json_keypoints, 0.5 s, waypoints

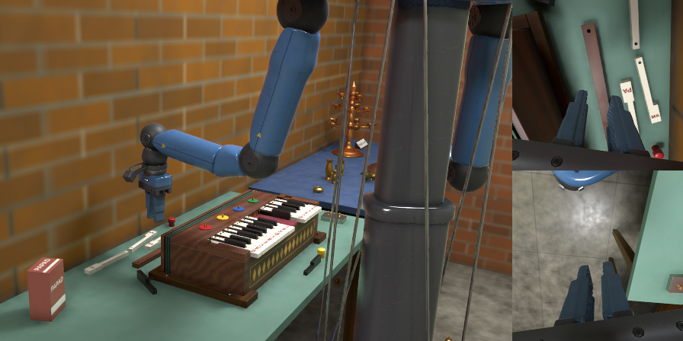R 404 -159 186, 0 0 -100, 24 97 0, 15. L 291 567 125, 0 -1 -100, 79 61 -1, 26. Base. Camera -1197 371 677, 96 -5 -27, -4 -100 4
{"right": {"points": [404.5, -158.8, 306.2, 400.2, -175.6, 186.2, 408.8, -141.7, 186.2]}, "left": {"points": [291.6, 567.5, 244.6, 309.6, 580.9, 124.5, 273.2, 552.6, 124.7]}, "base": [0.0, 0.0, 0.000]}

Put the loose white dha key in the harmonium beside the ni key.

{"right": {"points": [404.6, -158.6, 306.2, 400.4, -175.5, 186.2, 408.9, -141.7, 186.2]}, "left": {"points": [277.4, 664.3, 179.1, 289.8, 684.0, 59.1, 264.7, 644.6, 59.2]}}
